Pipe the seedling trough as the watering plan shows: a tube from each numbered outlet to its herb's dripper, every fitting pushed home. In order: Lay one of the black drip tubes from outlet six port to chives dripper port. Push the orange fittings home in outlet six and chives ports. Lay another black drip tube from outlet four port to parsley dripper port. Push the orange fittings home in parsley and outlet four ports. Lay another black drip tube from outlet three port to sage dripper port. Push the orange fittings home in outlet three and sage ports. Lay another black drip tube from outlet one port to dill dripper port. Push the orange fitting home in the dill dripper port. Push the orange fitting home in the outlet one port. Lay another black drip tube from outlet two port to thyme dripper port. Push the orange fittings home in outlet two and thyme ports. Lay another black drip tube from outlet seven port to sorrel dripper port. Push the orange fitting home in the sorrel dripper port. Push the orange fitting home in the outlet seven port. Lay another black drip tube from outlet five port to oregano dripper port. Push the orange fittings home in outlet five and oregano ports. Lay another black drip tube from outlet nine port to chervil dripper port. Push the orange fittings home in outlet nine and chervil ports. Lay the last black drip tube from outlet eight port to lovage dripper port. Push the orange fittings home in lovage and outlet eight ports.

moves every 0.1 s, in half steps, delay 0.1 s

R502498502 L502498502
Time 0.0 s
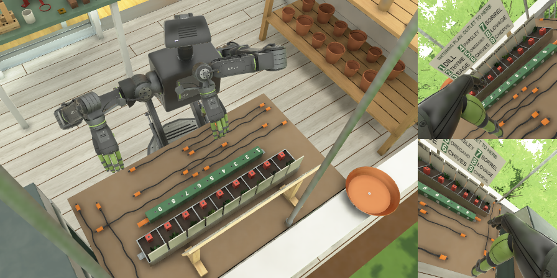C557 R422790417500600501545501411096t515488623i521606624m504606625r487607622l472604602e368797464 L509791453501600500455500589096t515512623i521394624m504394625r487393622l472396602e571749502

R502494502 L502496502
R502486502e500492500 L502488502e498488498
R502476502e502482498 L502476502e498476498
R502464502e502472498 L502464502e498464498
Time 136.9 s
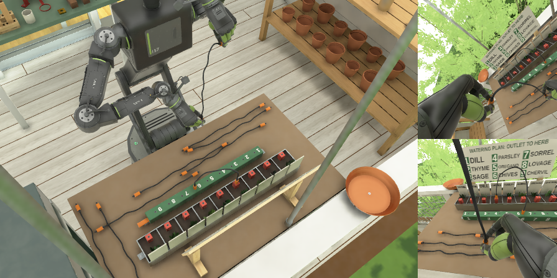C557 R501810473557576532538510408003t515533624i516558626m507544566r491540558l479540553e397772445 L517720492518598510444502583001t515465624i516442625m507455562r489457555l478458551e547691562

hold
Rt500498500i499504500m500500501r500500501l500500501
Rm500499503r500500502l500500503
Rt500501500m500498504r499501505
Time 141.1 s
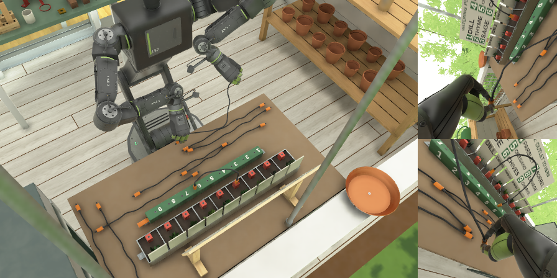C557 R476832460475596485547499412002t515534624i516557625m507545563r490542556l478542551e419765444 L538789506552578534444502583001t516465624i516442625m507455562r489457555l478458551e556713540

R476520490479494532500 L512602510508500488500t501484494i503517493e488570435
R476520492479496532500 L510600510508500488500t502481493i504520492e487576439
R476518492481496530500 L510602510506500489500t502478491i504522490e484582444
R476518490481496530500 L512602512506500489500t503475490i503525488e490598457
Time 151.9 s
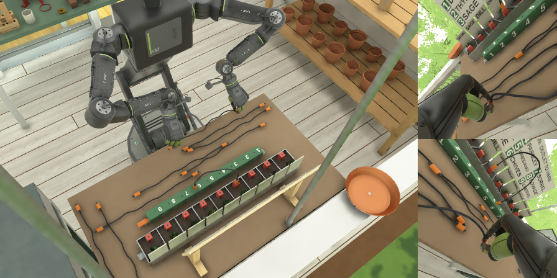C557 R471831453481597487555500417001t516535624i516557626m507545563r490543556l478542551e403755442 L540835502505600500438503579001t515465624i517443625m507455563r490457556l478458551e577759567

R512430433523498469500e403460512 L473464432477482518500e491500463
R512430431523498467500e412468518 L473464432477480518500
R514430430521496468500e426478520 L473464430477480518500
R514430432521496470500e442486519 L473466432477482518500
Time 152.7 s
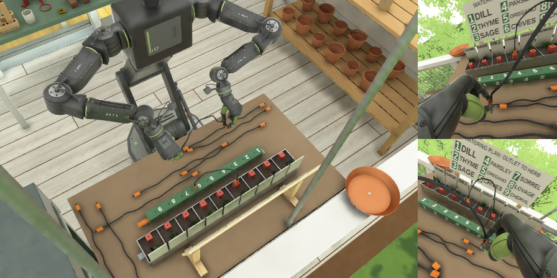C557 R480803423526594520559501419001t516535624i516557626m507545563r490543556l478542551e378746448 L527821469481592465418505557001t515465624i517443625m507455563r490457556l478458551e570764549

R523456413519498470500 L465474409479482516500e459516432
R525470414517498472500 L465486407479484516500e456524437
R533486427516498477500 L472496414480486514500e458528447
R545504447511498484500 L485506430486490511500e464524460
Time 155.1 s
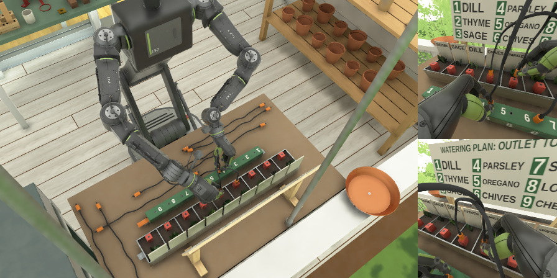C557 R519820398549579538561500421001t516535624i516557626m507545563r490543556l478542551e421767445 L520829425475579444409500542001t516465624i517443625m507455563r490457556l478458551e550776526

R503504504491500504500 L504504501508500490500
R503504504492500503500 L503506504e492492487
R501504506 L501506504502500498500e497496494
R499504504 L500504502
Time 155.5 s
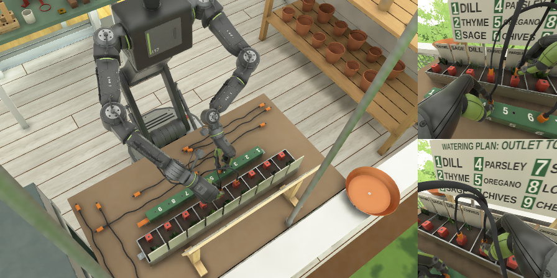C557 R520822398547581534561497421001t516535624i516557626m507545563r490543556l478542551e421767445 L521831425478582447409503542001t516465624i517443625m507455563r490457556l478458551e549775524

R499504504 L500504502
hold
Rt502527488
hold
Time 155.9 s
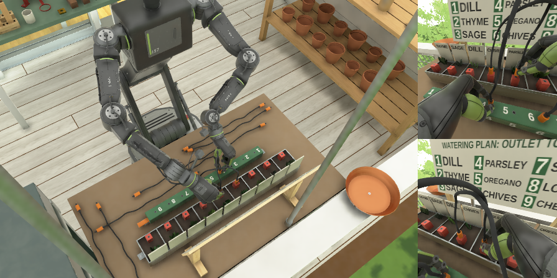C557 R520822398548581534561497421001t516535623i516557626m507545563r490543556l478542551e421768445 L520832425478582447409503542001t516465624i517443625m507455563r490457556l478458551e548775524

hold
R501504504 L501504504
R501506504 L499506504
R499506504 L500506502
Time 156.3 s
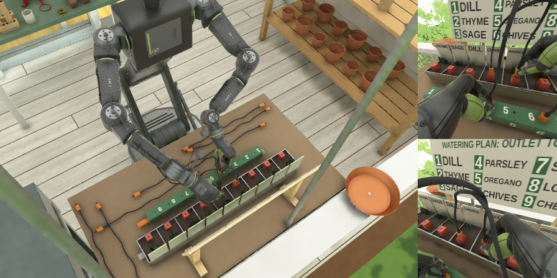C557 R520823398548581534561497421001t515535623i516557626m507545563r490543556l478542551e422768445 L520832425478582447409503542001t516465624i517443625m507455563r490457556l478458551e548775524

hold
hold
hold
R501508504 L499506504
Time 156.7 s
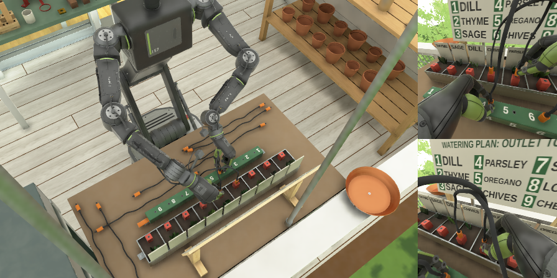C557 R520823398548581534561497421001t515535623i516557626m507545563r490543556l478542551e422768445 L521832425478582447409503542001t517465624i517443625m507455563r490457556l478458551e548776524

R501510504 L499510504
R499512504 L499512504
R498514502 L498514502
hold
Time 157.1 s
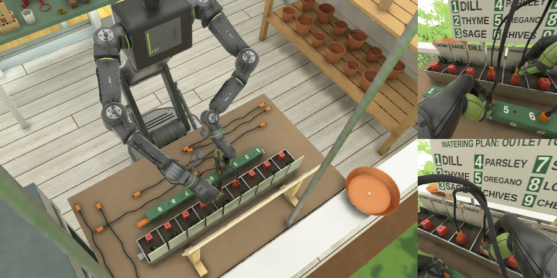C557 R520823398548581534561497421001t516535623i516557626m507545563r490543556l478542551e422769445 L521833425478582446409503542001t517465624i517443625m507455563r490457556l478458551e548776524

hold
hold
R501504504500500500500t501522491i505476489 L498504502t501478492i504522490
R499498504t500508498i502490497 L496500503500500500500t500492497i501509497
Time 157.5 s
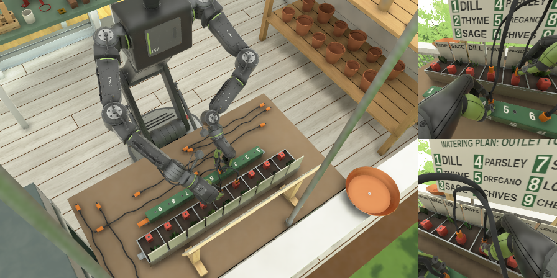C557 R520823398548581534561497421001t516535623i516557626m507545563r490543556l478542551e422769445 L521833425478582447409503542001t518465624i516443625m507455563r490457556l478458551e548776524

Rt500499500i500501500 L496500503t500501500i501499500
R499498504498500502500t500497500i500503500 L496500503502500500500t500503500i500497500
R501496506496500509500t500496500i499505500 L498498500509500496500t500504500i500495500
R503494506491500518500t500492500i499508499m500500502r500498503l500499501 L500494498517500495500t499506500i499493500m500500502r500501502l500500502
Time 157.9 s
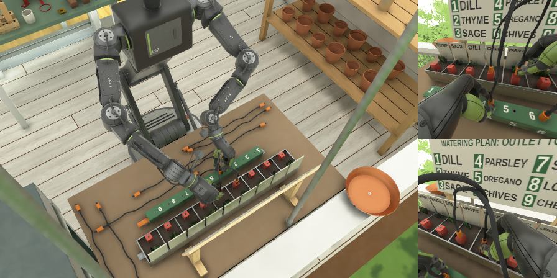C557 R519824398547582533561497421005t516533624i516560626m507545563r490543556l478542551e421768445 L520833425479583448409503542005t517468624i516440625m507455563r490457556l478458551e548776524

R503490506488500523500t499494500m500499507r500498506l501498505 L500490498522500496500t498505500m500501507r500502506l500501504
R503492506487500521500t499497501i499504500m500499505r500498506l500498504 L500492500522500496500m500501505r500502504l501503504
R503494506492500512500m500499507r500500503l501498504e522478500 Lm500502505r500502506l501502505
Ri500499500m499500505r500500502l500499504 L500496502504500499500m500502504r500501505l500500503
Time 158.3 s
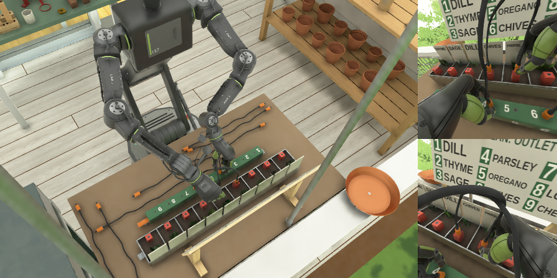C557 R520823398534590526561500421014t515527625i515568626m507544569r490540562l478539555e425760444 L520832424482590461409500542013t516473624i516434625m507457568r490459561l478461556e544772520

Rm499500505r500500502l501500504 Ll500499503
Rr500500502 Lm500500502l500500502
Rm500500502r500500502 Lm499499502r500500502
Rr500500502 Lr500500501
Ll501500501
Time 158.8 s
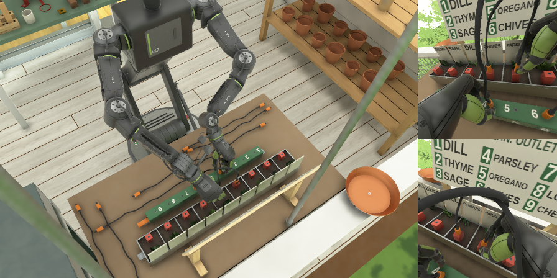C557 R520823398534590526561500421013t515527625i515567625m506543574r490540565l479539559e426760444 L520832424482591461409500542013t516473624i515433625m506458573r490460566l478461559e544772520

L503498504m500499501
Lm500499501
hold
hold
R500496502503500504500t500506499i500496500 L501496504500500498500t500496500i500504500
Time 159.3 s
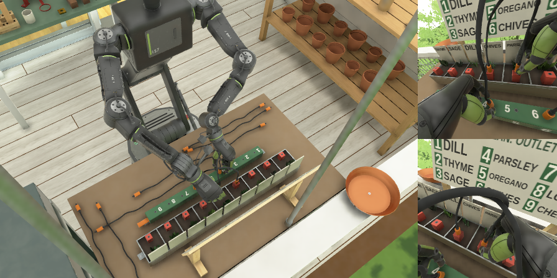C557 R520823398534590526561500421013t515527625i515567625m506543574r490540566l479539559e426760444 L521832424482591461409500542013t516473624i516433625m506457574r490460566l479461560e544772520

R500496502507500505500 L499496504
R501498506t500506500i500495500 Li500504500
Rt500504500i500495500 L500496502t499497500i500504500
Rt500503500i501495500 Lt499497500i500504500
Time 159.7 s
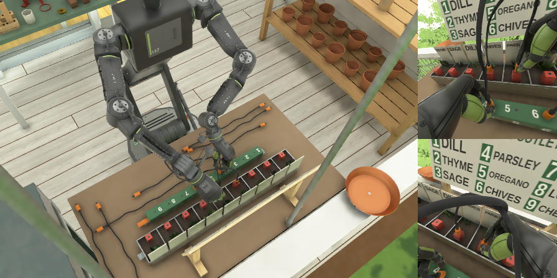C557 R520823398532590529561504421005t515533625i515562625m506543574r490540566l479539559e427761445 L521832425483591461409501542007t516469624i516438625m506457574r490460566l479461560e544772520

Rt500500499i501495500 Li500505500
Rt500501500i500499500 Lt500497500i500505500
Rt501516494i502485494m500500498r500500499l500500499 Lt500501500i500505500
Rt503531487i505472486m500500497r500500497l500500497 Lt501486496i502514495m500500499r500500499l500500499
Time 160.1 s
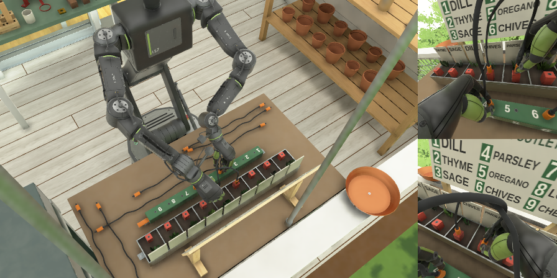C557 R520823398532590529561504421004t515533624i516559626m506544574r490540566l479539559e427761445 L521832425483591461409501542004t515468624i516441626m506457574r490460566l479461560e544772520

Rt506540479i508464478m500500497 Lt503471488i505527486m500500497r500500497l500500497
R499498504m500500497r500500497 L499500504t506460479i508535477
R499500504i508464478m500500497r500500497l501501498 L499502504m500500497r500500497
R499502504m500500497l501501498 L501504504t505463482i506533481m500500497r500500497l501499498
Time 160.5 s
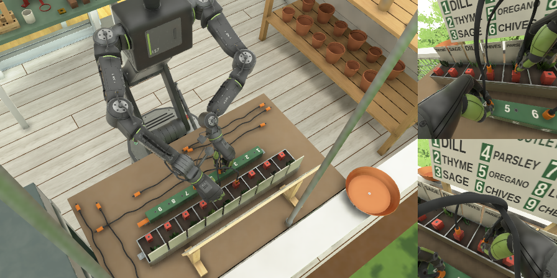C557 R520823398532590529561504421000t515536624i516558625m506544570r490540562l479540556e427761445 L520832425483591461409501542000t515465623i517444625m506457571r490460563l479461557e544772520

R501504504m500500497r500500497l501501498 L501506504t504471488i505527487m500500497l501499498
R499508504496500499500m500500497l500500498 L500508502t503474489i504524488m500500497r500500497l501499498e495498497
R499510506493500497500m500500497r500501497l500500498 L500512500t504471487i505529485m500500497r500499497l500500498
R499510506 Lt504467484i506532482m500500497l500500498
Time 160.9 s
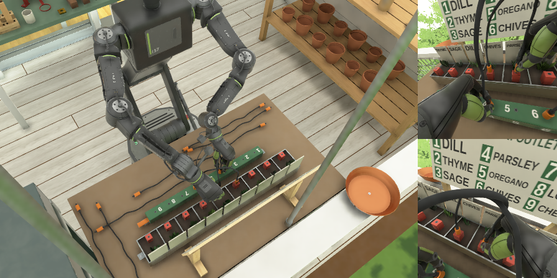C557 R520823398534590526561500421000t515536624i516558625m506544566r490540559l479540553e426761444 L520832424483590461409501542000t515465623i517443625m506456567r490460560l479459554e543772519

Rm500500497r500501498l500501498 Lt505464482i507536479m500500497r500499497l500500498
Lt505463480i507537477m500500497l500499498
Lt506463480m500499498r500499498
R501510506m500501499r499501499l500501499 L500510502t504471487i505529485
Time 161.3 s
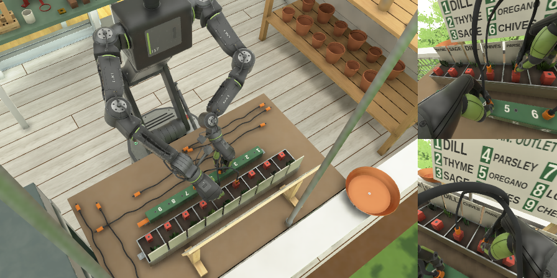C557 R520824398534590526561500421000t516536624i516558625m506544564r490541557l478541552e426761444 L520832424483590461409501542000t515465623i516443625m506456564r490459557l478459552e543772519

R503512508500500500500 L500504502t501490497i501511496m500500501r500500501
R504514509 L498500502500500498500t500501500i500499500l500501501
R503514508 L498500502t500503500i500497500
R501514508 L498500502t500505500i500496500
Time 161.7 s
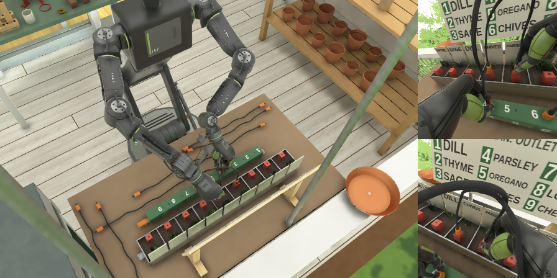C557 R520824398535590526561499421000t516536624i516558625m506545563r490542556l478542551e426761444 L520832424484590461409502542003t515467624i516441626m506456565r490459558l478459552e543772519

Lt500507500i499492499m500499503r500500502l501501503
Lm500500504l501501504
Lt500503500i499495500r500501506l500501503
Lt500500501i499499501m500500502l500500502
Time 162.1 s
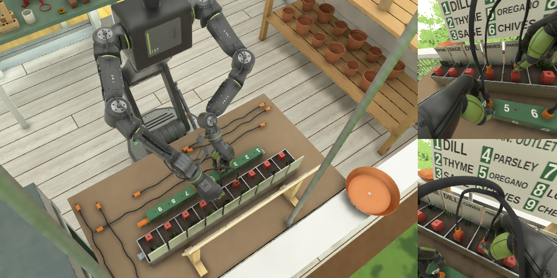C557 R520824398535590526561499421000t516536624i516558625m506545563r490542556l478542551e426761444 L520832424484591461409502542013t515473624i516433625m506456568r490459561l479461556e543772519

Lm500500502r500501505l500500502
Lm500500502r500500502
Lm500500502r500500502l500500502
Lm500500502
